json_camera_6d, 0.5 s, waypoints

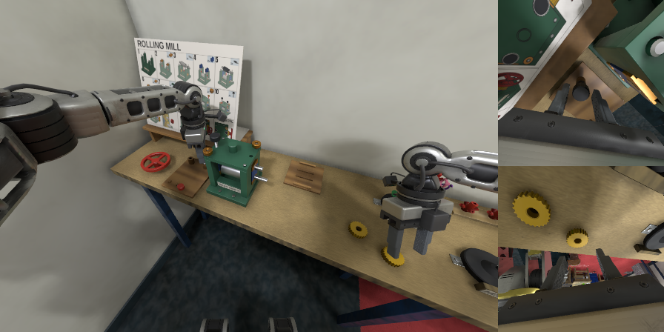R 355 187 373, 6 97 24, 99 -8 8, 55. L -163 -38 586, 0 72 69, 12 69 -72, 42. Base. Camera 1292, 0 -72 -70
{"right": {"position": [0.355, 0.187, 0.373], "rotation": [-0.102, -0.238, 0.966, 0.993, -0.082, 0.084], "gripper": 0.055}, "left": {"position": [-0.163, -0.038, 0.586], "rotation": [0.993, -0.080, 0.082, 0.115, 0.689, -0.715], "gripper": 0.042}, "base": [0.000, 0.000, 0.000]}

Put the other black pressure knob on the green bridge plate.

{"right": {"position": [0.355, 0.187, 0.373], "rotation": [-0.102, -0.238, 0.966, 0.993, -0.082, 0.084], "gripper": 0.055}, "left": {"position": [-0.163, -0.047, 0.578], "rotation": [0.993, -0.080, 0.082, 0.115, 0.690, -0.715], "gripper": 0.018}, "base": [0.000, 0.000, 0.000]}
